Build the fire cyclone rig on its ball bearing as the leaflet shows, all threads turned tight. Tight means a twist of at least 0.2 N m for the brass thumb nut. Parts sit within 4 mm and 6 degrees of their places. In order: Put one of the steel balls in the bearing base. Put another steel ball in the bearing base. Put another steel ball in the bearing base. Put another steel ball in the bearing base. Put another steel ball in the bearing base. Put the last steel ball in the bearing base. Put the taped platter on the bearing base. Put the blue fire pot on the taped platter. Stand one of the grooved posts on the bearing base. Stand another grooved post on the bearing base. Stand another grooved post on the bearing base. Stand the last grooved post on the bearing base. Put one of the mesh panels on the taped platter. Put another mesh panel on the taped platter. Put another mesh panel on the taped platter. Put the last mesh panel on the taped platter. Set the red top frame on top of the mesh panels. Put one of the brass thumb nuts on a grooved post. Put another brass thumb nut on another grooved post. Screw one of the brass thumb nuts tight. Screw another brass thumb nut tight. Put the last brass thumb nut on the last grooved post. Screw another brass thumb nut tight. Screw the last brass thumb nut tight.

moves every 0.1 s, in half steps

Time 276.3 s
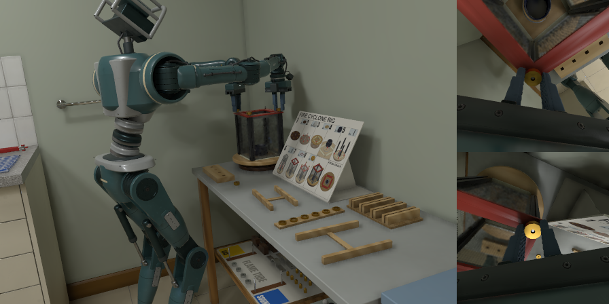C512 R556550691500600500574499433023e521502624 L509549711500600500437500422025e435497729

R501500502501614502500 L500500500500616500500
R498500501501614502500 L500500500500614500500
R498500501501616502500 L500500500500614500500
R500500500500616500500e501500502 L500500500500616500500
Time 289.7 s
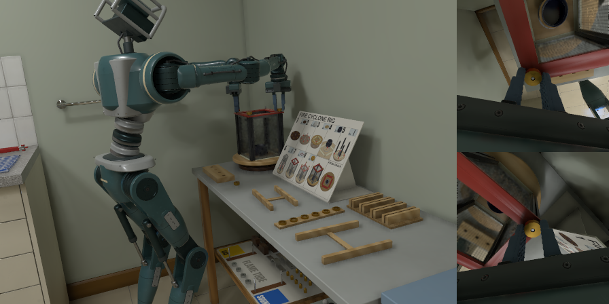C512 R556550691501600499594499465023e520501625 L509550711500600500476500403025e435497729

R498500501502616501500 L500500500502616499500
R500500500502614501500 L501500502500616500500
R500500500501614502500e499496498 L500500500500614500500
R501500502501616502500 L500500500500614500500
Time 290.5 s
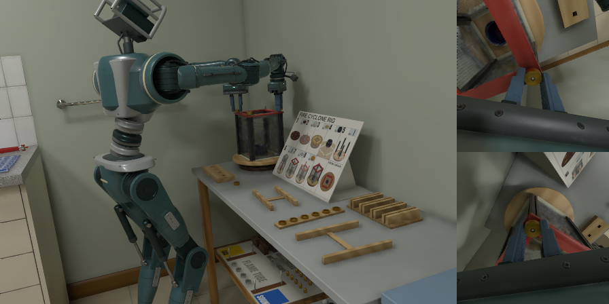C512 R556551691501600499450500413023e521502625 L509550711500600500408500540025e435498729

R500500500500614500500 L500500500500614500500
R500500500502614499500 L500500500500616500500
R500500500502614499500 L500500500500614500500
R500500500501608502512 L500500500500608500510
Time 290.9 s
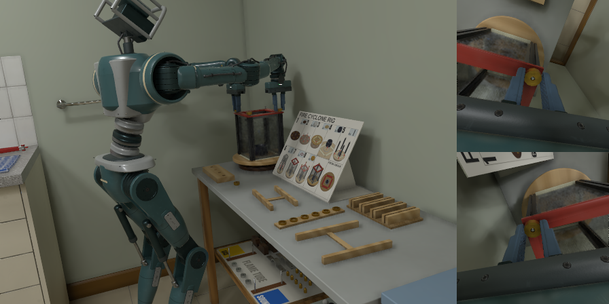C512 R556551691501600499402501482023e520503625 L509550711500600500470500595025e435498729

R501500502500568500500 L500500500500568500500
hold
hold
R499500498500492500500 L500500500500492500500
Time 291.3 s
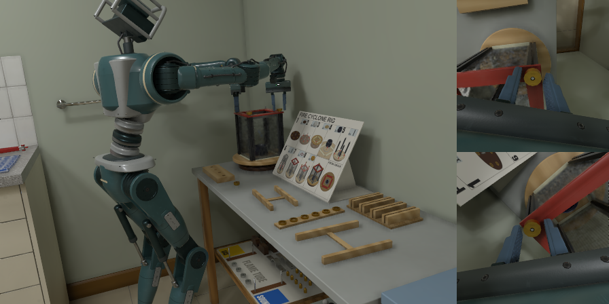C512 R556551691501600499401501511035e520504626 L509550711500600500500500600035e435498729

R499500498500452500500e503492497 L500500500500452500500
R500500500500408500500 L500500500500408500500
R501500502500388500500 L500502500500388500500
R500500500500386500500 L500502500500386500500
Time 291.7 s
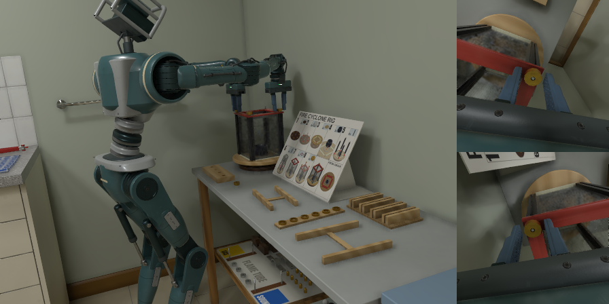C512 R556551691501600499410500456035e520503625 L509550711500600500446500584035e435498729

R500500500500386500500 L500500500500386500500
R500500500500386500500e501492498 L500498500500386500500
R500500500500384500500 L500498500500384500500
R500498500500386500500 L500500500500384500500
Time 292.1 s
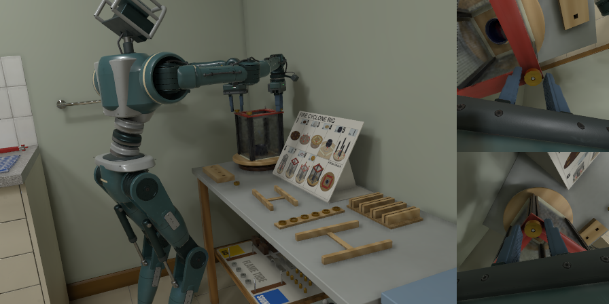C512 R556551691501600500475500403035e521502625 L509550711500600500401500514035e435498729

R498500501498386501500 L500500500500386500500
R500502500498386501500 L500500500500386500500
R500500500500384500500e501492498 L501500502500386500500
R500500500500384500500 L500500500500384500500
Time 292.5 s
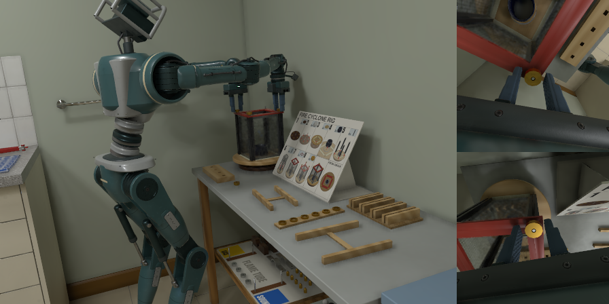C512 R556551691500600499557499418035e521501625 L509550712500600500425500434035e435497729

R502500499500386500500 L500500500500384500500
R500500500500384500500 L500500500502384499500
R500500500500386500500 L500500500502386499500
R500500500500386500500 L499500498500386500500
